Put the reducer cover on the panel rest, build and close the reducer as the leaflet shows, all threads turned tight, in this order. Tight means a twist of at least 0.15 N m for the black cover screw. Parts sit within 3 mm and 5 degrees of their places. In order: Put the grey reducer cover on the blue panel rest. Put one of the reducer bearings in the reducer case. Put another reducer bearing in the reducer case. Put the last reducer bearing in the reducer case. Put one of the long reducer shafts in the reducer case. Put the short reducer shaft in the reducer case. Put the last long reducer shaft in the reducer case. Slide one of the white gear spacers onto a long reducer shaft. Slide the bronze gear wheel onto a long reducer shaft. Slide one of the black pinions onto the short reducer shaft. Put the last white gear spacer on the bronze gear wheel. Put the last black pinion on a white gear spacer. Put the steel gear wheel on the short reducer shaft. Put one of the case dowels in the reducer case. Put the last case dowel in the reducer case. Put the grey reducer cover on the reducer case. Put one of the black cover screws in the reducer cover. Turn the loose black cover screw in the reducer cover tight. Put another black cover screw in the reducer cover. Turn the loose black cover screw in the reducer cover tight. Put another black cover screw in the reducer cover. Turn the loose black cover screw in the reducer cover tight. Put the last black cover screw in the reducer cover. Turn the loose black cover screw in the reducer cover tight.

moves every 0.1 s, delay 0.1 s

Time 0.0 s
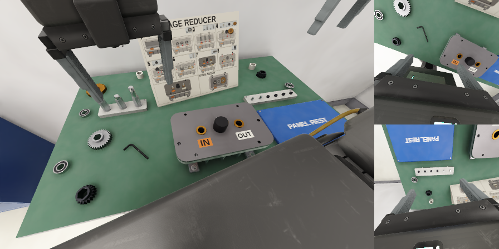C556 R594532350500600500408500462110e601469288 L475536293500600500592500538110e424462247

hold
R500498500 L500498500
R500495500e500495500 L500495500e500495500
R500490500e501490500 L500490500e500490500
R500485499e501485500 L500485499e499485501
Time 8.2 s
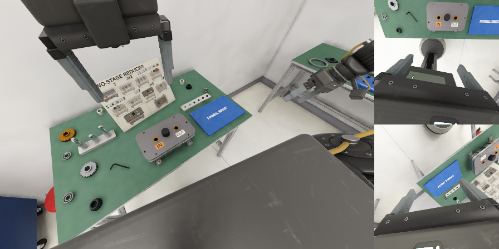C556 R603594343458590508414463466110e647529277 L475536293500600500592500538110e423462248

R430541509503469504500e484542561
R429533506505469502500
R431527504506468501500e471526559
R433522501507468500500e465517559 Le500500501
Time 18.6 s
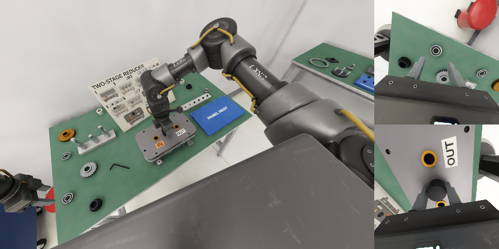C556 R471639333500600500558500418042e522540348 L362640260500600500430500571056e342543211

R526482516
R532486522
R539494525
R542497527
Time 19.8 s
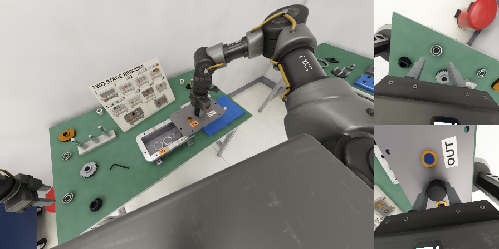C556 R516635363500600499558499419042e568535353 L362640260500600500430500571056e341543211

R544498528e531499493
R544499528e529502493
R542501527e525508494
R538504524e521511495
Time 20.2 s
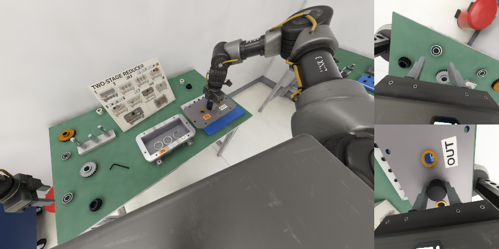C556 R534635375500600499558500419042e581536350 L362640260500600500430500571056e341543211

R532511520e513513497
R525516516e506511499
R516522510
R509524505
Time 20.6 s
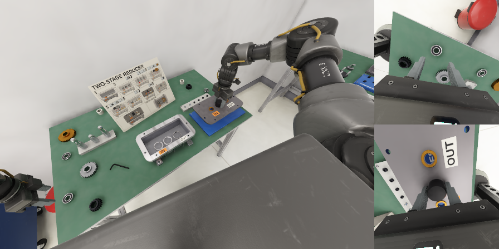C556 R548642384500600499558499418042e587541349 L362641260500600500430500571056e341544211

R504525501
R501522500
R499518499
R498512499
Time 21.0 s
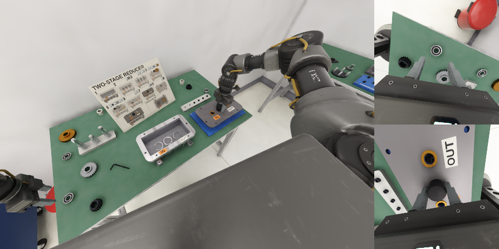C556 R551654386500600500558500418042e586549349 L362641260500600500430500571056e341544211

R499507499e500510500
R499504499e502509499
R500502498
R500499499
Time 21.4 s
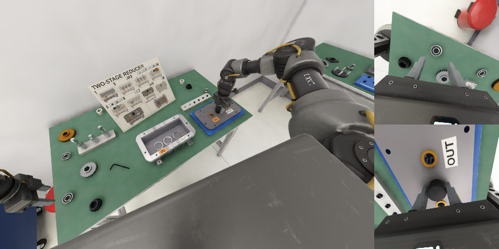C556 R550658386500600500558500418042e585553350 L362640260500600500430500571056e341543211

hold
hold
hold
R500496499
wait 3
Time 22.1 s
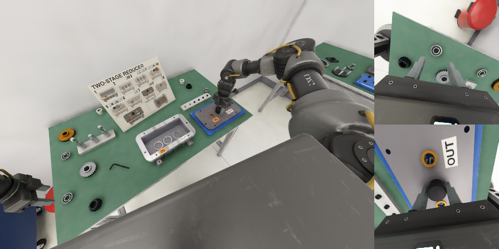C556 R550658386500600500558500418042e586553350 L362640260500600500430500571056e341543211

R499499499500500500518
hold
R500500499
hold
R501501500
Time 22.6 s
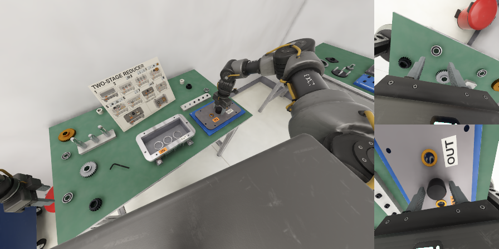C556 R550658386500600500558500418060e586553350 L362640261500600500430500571056e341543211

hold
hold
hold
R500497500
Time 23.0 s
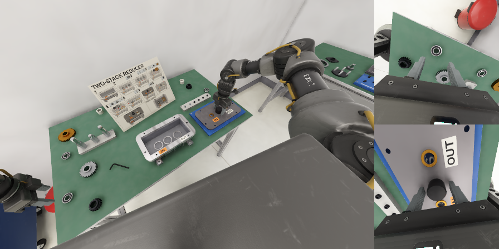C556 R550658386500600500558500418060e585553350 L362640261500600500430500571056e341543211

R501494500
R501488500
R500481499
R499473497500498500500
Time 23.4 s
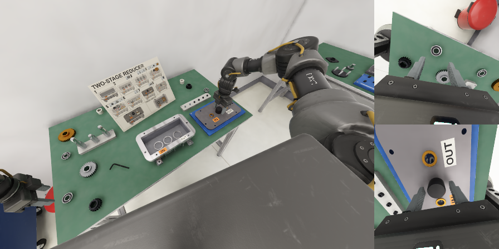C556 R551655386500600500558500418060e586552350 L362640261500600500430500571056e341543211

R500467494500497500500
R500464488500493500500
R499464480500489500500
R499465470500484500500
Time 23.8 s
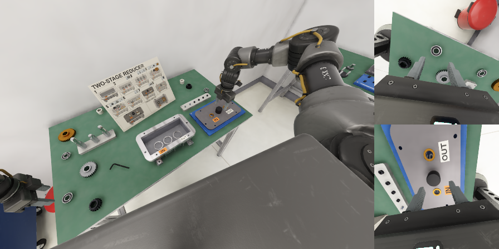C556 R550642383500600501563501423060e591544348 L362640261500600500430500571056e341543211

R499466462499480500497e518475489
R499468457499477500500
R498471456499476500500
R498476461499478500500
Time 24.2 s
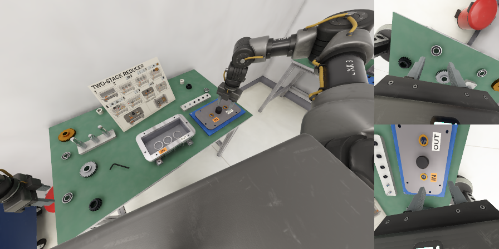C556 R550628367500600501583501444057e599535344 L362640261500600500430500571056e341543211

R499481469499483499500
R500487479499488499500
R499492487499492500500
R500497493
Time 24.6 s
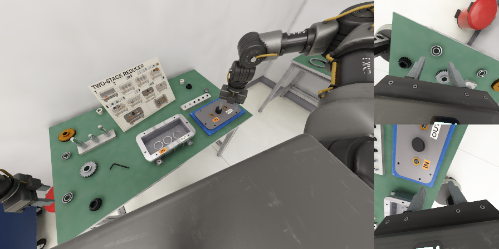C556 R549621356500600501593500462057e603530340 L362640261500600500430500571056e341543211

hold
hold
hold
hold
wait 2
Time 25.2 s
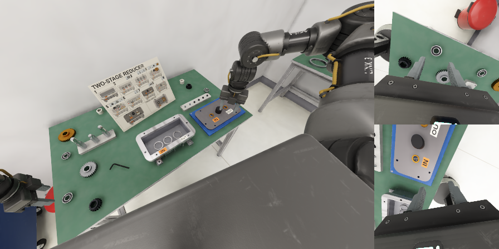C556 R549620355500600500594500465057e604530340 L362640261500600500430500571056e341543211

R499500500
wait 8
L500500499
hold
hold
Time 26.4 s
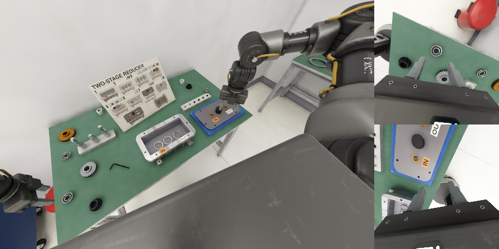C556 R549620355500600500594500465057e604530340 L362640260500600500430500571056e341543211

hold
L500505500
L500512500
L500522499500499500500e499516502
L499530499e499518503
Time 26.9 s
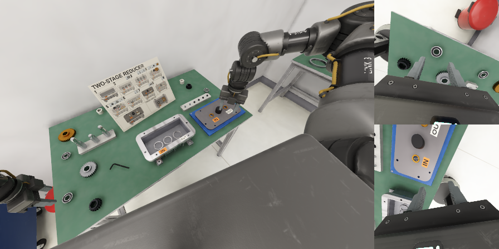C556 R549620355500600500594500465057e604530340 L362642260500600500430500571056e341544212

R500500500 L499536498
L500534499501500500500
L501530499
L500524500e501516502
